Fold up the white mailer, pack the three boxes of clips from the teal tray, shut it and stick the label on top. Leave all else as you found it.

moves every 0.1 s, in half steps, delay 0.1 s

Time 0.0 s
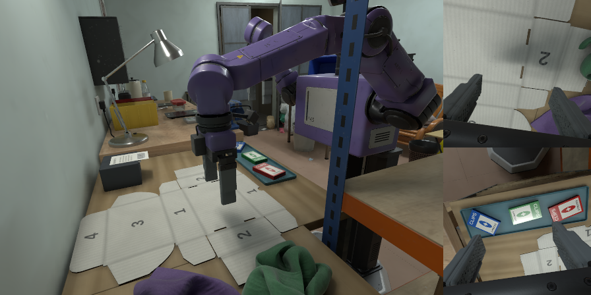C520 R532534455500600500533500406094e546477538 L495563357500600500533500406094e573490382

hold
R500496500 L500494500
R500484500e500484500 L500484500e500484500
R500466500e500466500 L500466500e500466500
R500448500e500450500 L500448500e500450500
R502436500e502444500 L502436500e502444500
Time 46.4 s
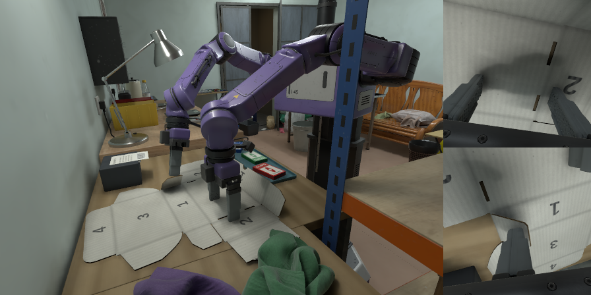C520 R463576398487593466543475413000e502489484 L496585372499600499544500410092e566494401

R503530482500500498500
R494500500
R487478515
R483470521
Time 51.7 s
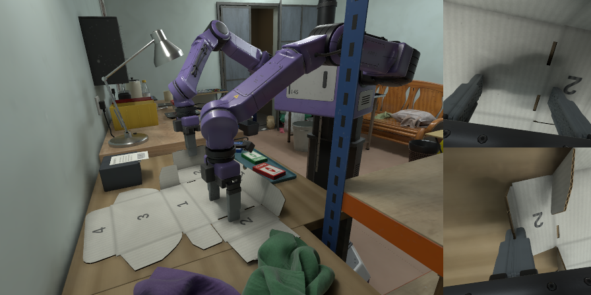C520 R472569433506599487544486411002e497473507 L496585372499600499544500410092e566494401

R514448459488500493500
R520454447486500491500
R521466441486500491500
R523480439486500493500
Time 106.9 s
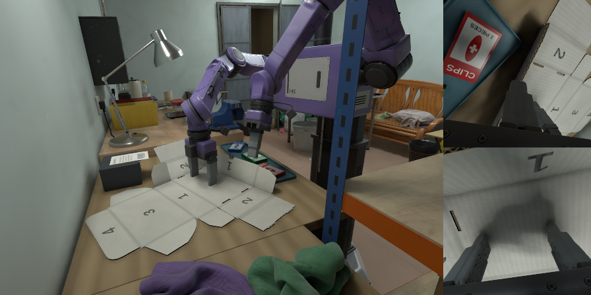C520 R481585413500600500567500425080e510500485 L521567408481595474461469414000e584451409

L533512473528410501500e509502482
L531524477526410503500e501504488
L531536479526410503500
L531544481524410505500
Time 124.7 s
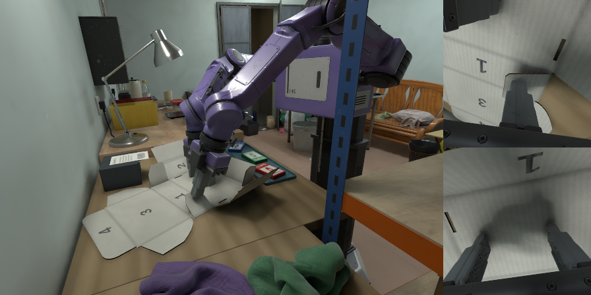C520 R480585412499600499567500425080e510502485 L479579379464593502565526428000e562479400

L507478484
L513470477
L524468465496500492500
R506532502 L534468454489502484500
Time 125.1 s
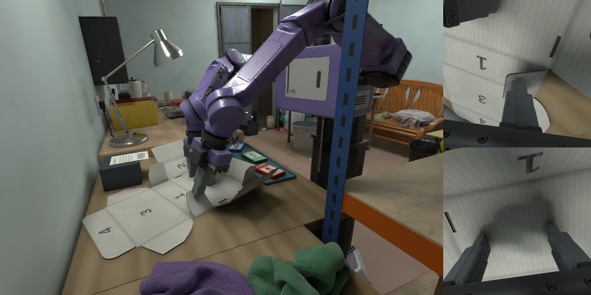C520 R480585412499600499567500425080e510502485 L482574376464593501565526428000e565475399

R506516500 L530472459487516483500
R506496496 L517478475489534484500
R507488478 L506480490491560486500
R510490458500500500512 L502474498491582486540
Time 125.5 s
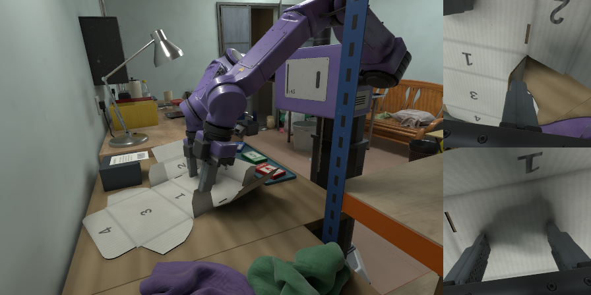C520 R481585411500600500567500426080e511502484 L486570371473596500553515416000e567473398

R510500460500500500500 L506472498489598484540
R509516478 L508476498489604482540
R502528494 L506488498489606482540
R496534500 L504502498489608482540
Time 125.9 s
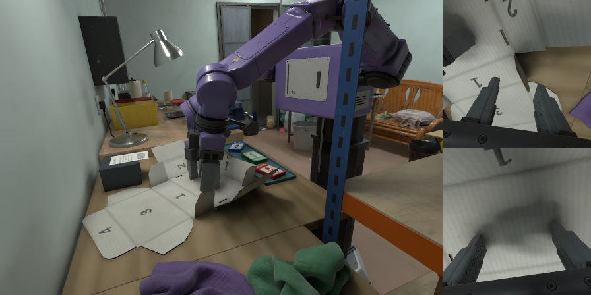C520 R482585406500600500567500426092e515508479 L487565370485599507496506400077e567477393

R498534502 L504512496489608482514
L502520492487606483500
L500538490489588484500
L498556492493566488500
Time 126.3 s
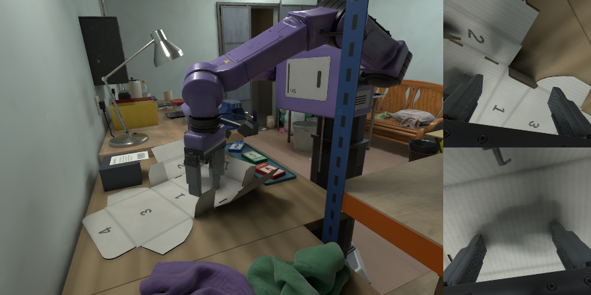C520 R482585406499600500567500426092e516509479 L488567370499600504439503421092e564486391

L496570494496540492500
L496574496
L494556498
hold
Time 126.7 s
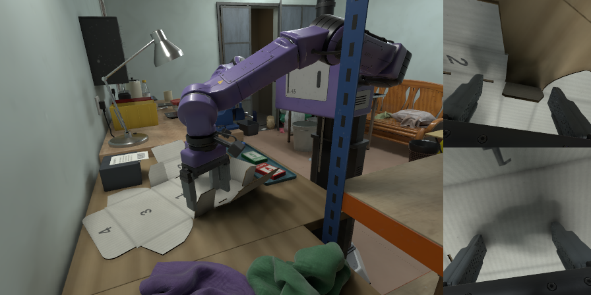C520 R482585406499600500567500426092e516509479 L489578369503600502426504433091e561493391

L494512496
hold
hold
hold
hold
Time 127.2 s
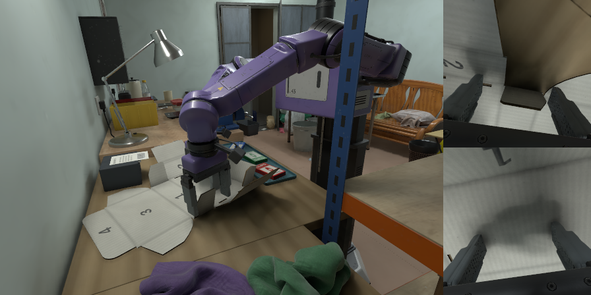C520 R482585406499600500567500426092e516509479 L489579369502600502426503433091e561494391

hold
L492506496
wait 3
L504506506
L513504511502500498500
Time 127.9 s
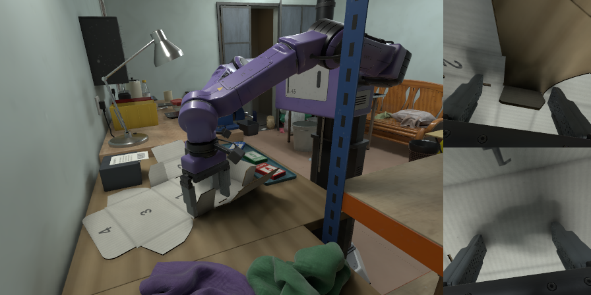C520 R482585406499600500567500426092e516509479 L488579369502600502426503433091e561494391

L515494513506500494500
L513480511508500490500
L513472513511502485500
R498534500 L517468517513502485500
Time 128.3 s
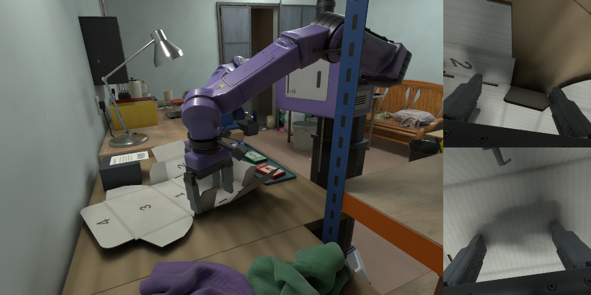C520 R482585406500600500567500426092e516509479 L491577371505600504426506433093e562490391

L523470523511500487500
L529474527510500490500
L535480532508502492500
L540486536508504492500
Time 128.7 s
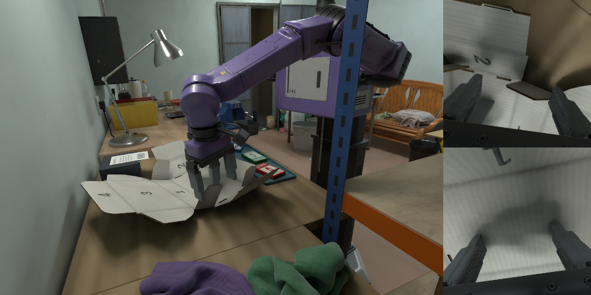C520 R482585406500600500567500426092e516509479 L496569375509599509427512433093e565484391

L542494540508508490500
L542502540508510490500
L538512538508514490500
L534518535506514492500
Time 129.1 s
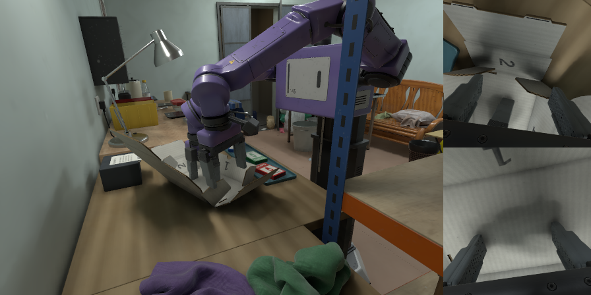C520 R482585406499600500567500426092e516509479 L502567381512599510425515436092e569476391

R498534502 L521524525500510500500
L509528516492504510500
L498528508491500514500
L490528506493500516500
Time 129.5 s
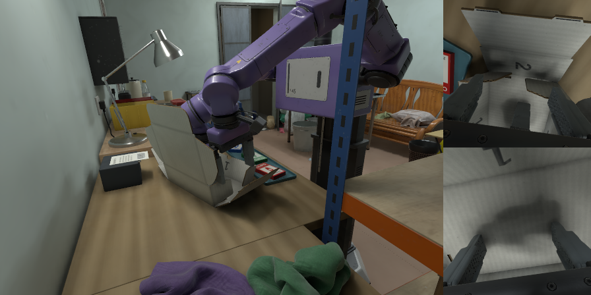C520 R482585406499600499567500426092e516509479 L506568385508599507421511439091e572471392

L484526509497496512500
L481528513500494508494
L477530517502488508500
L475532519502486510497
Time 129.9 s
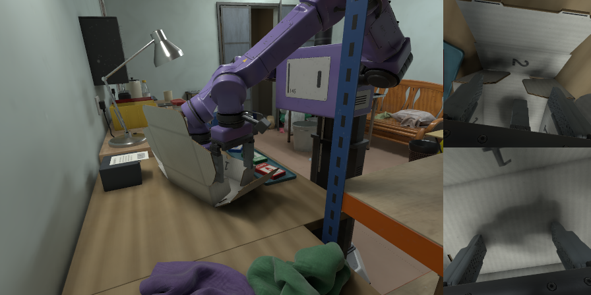C520 R482585406499600499567500426092e516509479 L504569386500600504422503437085e573469393

L481532515502488508500
L488530509
L494530502500498502500
hold
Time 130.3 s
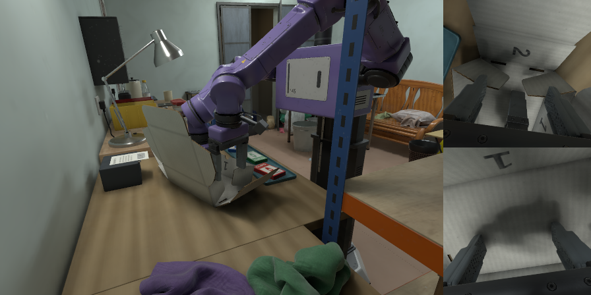C520 R482585406499600499567500426092e516509479 L501569389496600506426501433081e572469393

hold
R498534500 L500528498
hold
hold
